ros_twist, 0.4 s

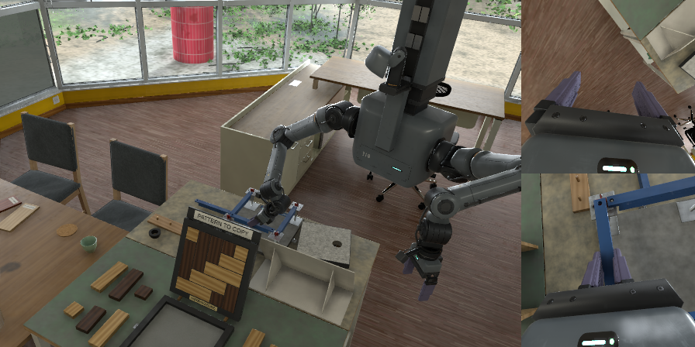R 313 -449 144, 20 -61 -77, -95 -32 0, 22. L 429 346 472, 0 0 -100, -60 -80 0, 94. Base. Camera 1409 589 1413, -62 -56 -55, -70 71 5

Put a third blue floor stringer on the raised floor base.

right_twist: {linear: {x: 0.000, y: -0.001, z: -0.014}, angular: {x: 0.00, y: 0.00, z: 0.00}}
right_gripper: {position: 0.000}
left_twist: {linear: {x: 0.000, y: 0.000, z: 0.000}, angular: {x: 0.00, y: 0.00, z: 0.00}}
left_gripper: {position: 0.094}
cmd_vel: {linear: {x: 0.000, y: 0.000}, angular: {z: 0.000}}
